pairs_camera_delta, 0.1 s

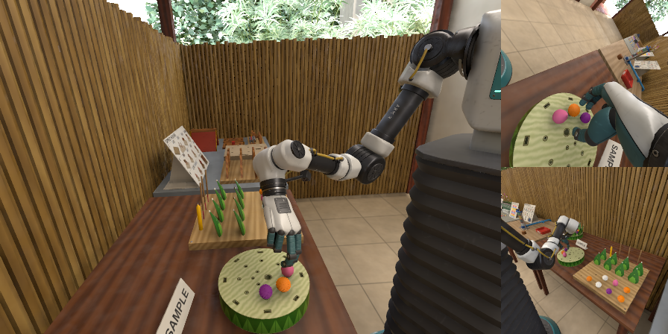R 75 208 589, -13 95 27, 35 30 -89, 44, tips 15 17 124, 24 76 126, 6 77 125, -10 41 66, -22 40 59. Base. Camera 493, -4 -94 -33

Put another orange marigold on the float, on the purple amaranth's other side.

position x=-2 y=-25 z=+39 rotation rx=+0.7 ry=+15.1 rz=+5.2 grip=-1 thumb thumb_x=+0 thumb_y=+0 thumb_z=+0 index index_x=+0 index_y=+0 index_z=+0 middle middle_x=+0 middle_y=+0 middle_z=+0 ring ring_x=+0 ring_y=+0 ring_z=-1 little little_x=+0 little_y=+0 little_z=+0 | base forward=+0 left=+0 turn_left=+0.0
